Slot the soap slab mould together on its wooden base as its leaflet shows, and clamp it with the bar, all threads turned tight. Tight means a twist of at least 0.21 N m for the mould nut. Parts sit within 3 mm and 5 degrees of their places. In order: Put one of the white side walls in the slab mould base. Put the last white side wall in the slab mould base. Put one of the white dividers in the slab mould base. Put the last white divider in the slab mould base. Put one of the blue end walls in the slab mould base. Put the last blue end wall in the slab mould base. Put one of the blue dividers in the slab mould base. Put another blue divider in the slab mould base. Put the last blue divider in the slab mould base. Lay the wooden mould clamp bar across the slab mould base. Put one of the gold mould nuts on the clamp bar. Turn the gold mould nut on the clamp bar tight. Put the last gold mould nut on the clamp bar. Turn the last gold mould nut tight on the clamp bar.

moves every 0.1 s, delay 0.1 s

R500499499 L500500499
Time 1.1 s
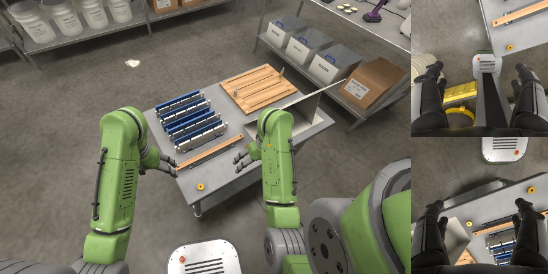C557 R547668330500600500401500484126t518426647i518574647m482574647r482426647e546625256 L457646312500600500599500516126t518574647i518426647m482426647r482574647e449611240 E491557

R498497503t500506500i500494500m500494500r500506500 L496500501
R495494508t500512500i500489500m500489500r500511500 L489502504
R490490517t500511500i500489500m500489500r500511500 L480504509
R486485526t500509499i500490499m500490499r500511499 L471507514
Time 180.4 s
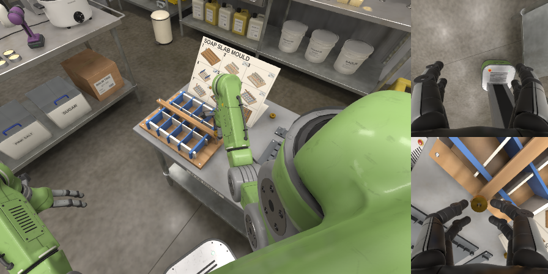C555 R517668374500600499475501597039t518472647i518527646m482526646r482474646e529629302 L383659289500600500584500554126t518574647i518426647m482426647r482574647e433618235 E467555

R495499505500448500500r500499500
R494499504500447500500
R493499503500447500500
R493499501500447500500
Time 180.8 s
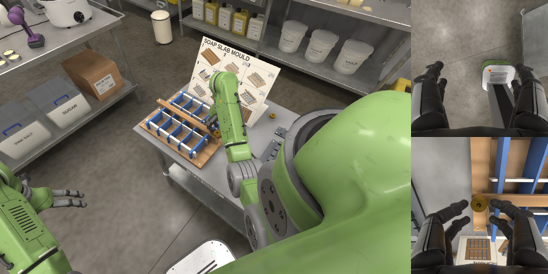C555 R515668377500600500413500550039t518472647i518527646m482527646r482473646e528626304 L383659289500600500584500554126t518574647i518426647m482426647r482574647e433618235 E467555

R493499499500448501500
R492499498500448501500
R492499497501447500500
R494500495501447500500
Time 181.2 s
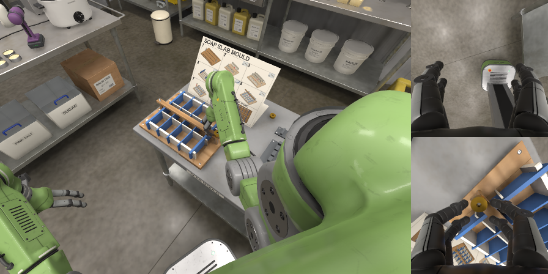C555 R512668377500600499404500473039t518472647i518527646m482527646r482473646e527623304 L383659289500600500584500554126t518574647i518426647m482426647r482574647e433618235 E467555

R495500493500447500500
R495499493500448500500
R496499492500448500500
R499499491500448500500
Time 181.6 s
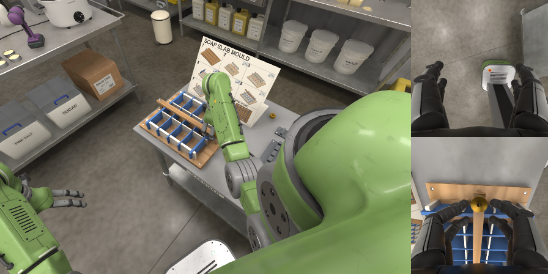C555 R509668375500600500453500412039t518472647i518527646m482527646r482473646e527620301 L383659289500600500584500554126t518574647i518426647m482426647r482574647e433618235 E467555

R500499491500448500500
R501499491500447500500
R503499492500447500500
R505500492500447500500
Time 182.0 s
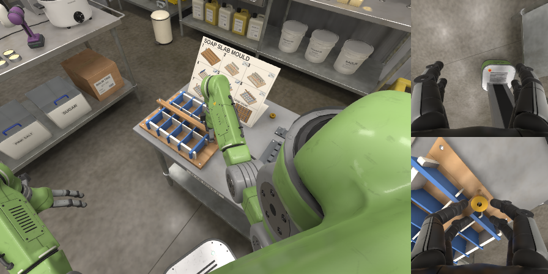C555 R509668372500600500530500405039t518472647i518527646m482527646r482473646e527618298 L383659289500600500584500554126t518574647i518426647m482426647r482574647e433618235 E467555

R506500493500447500500
R507499495500448500500
R508499496500447500500
R508499497500447500500
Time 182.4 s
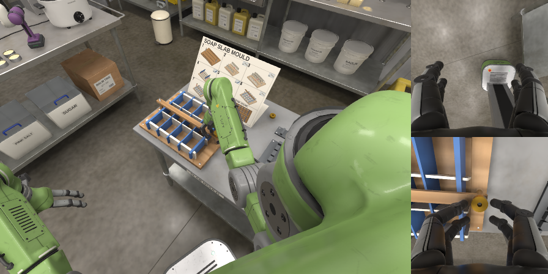C555 R511668369500600500594500465039t518472647i518527646m482527646r482473646e529614294 L383659289500600500584500554126t518574647i518426647m482426647r482574647e433618235 E467555

R508499499500447500500e502497500
R508500500500449500500
R507500502500456500500
R506499502500465500500
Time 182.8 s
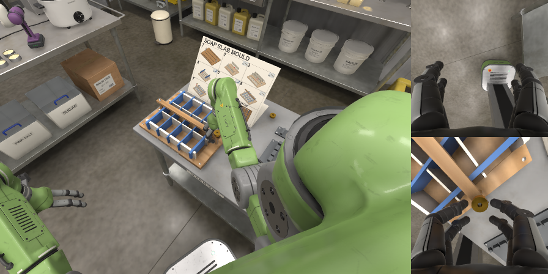C555 R515668369500600500592500540039t518472647i518527646m482527646r482473646e530612293 L383659289500600500584500554126t518574647i518426647m482426647r482574647e433618235 E467555

R503499500500480500500
hold
hold
R500500499500500500500
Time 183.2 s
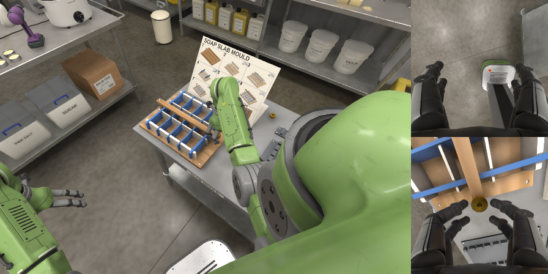C555 R516667369500600500579500561039t518472647i518527646m482527646r482473646e530611294 L383659289500600500584500554126t518574647i518426647m482426647r482574647e433618235 E467555

hold
Rt500503500i500497500m500498500r500502500
R501499499t500505500i500495500m500496500r500504500
R501499499500501500500t500505500m500496500r500504500
R500499499500504500500t500505500i500495500m500496500r500504500
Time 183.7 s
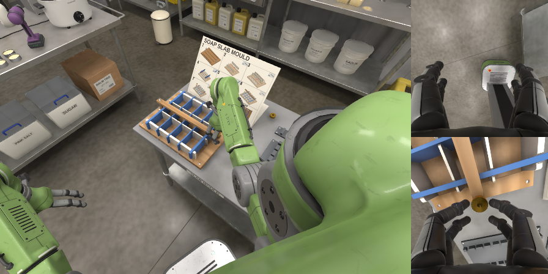C555 R516668369500600500579500561032t518476647i518524646m482524646r482475646e530611294 L383659289500600500584500554126t518574647i518426647m482426647r482574647e433618235 E467555

R499499498500509500500t500505500i500495500m500496500r500504500
R497499498500521500500i500495500m500496500r500504500
R495499497500534500500t501500500i500501500r500504501
R494499497500545500500t500511496i500485495m500487496r500513496
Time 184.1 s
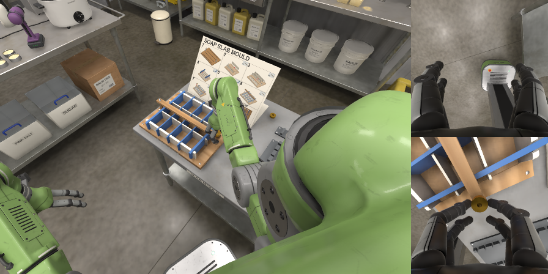C555 R515667369500600500591500541026t518479647i518522647m482520646r482479646e530612294 L383659289500600500584500554126t518574647i518426647m482426647r482574647e433618235 E467555

R493500498500553500500t500520491i500471486m500474488r500526488
R492500500500555500500t500524489i500466483m500472485r500528485
R492499502500555500500t500520491i500471487m500485492r500515492
R493499503500556500500t500516493i500476490m500493497r500506497
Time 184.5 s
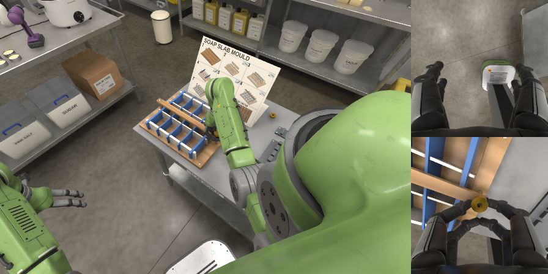C555 R511668369500600500594500465023t518481646i518520646m482505640r482494641e529615294 L383659289500600500584500554126t518574647i518426647m482426647r482574647e433618235 E467555

R494499505501556500500t500514495i500479492m500496499r500504499
R495499506501556500500t500513495i500481493m500498499r500502499
R496499506500556500500i500481493m500498499r500502499
R498499507500556500500t500512496i500483494m500499500r500501500
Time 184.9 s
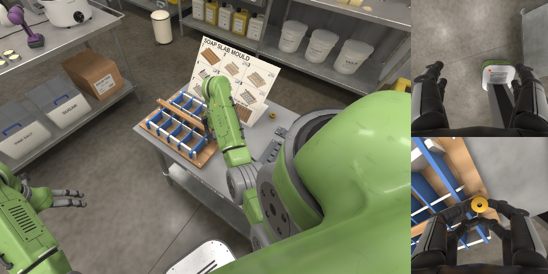C555 R509668372500600500525500403023t518481646i518520646m482506641r482493641e527620298 L383659289500600500584500554126t518574647i518426647m482426647r482574647e433618235 E467555

R500499507500555500500t500511496
R502499507500556500500i500484494m500499500r500501500
R503499507500556500500i500485495m500499500r500500499
R505499506500555500500t501510496m500501500r500499500
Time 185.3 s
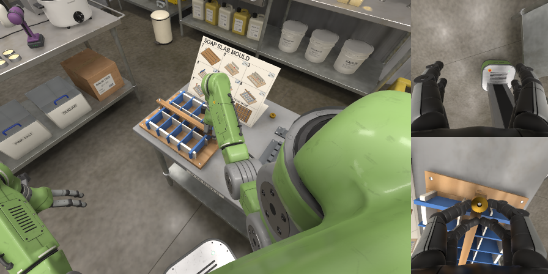C555 R509668375500600500444500417024t518480646i518520646m482507642r482493642e527623302 L383659289500600500584500554126t518574647i518426647m482426647r482574647e433618235 E467555

R506499505500555500500i500486495
R507499503500556500500i500485495
R508499501500556500500t500512496i500483494m500498499r500502499
R508499500500556500500t500514495i500481493m500495498r500505498
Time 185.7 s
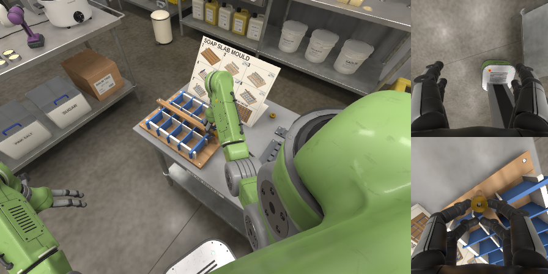C555 R512668377500600500401500486024t519480646i518520646m482507642r482492642e527626305 L383659289500600500584500554126t518574647i518426647m482426647r482574647e433618235 E467555

R508499498500556500500t500515495i500481493
R508499496500555500500
R507499495500556499500t500514495i500482493m500497499r500503499e502503497 Le499501501
R506499493500556499500t500513495i500483494m500498499r500502499
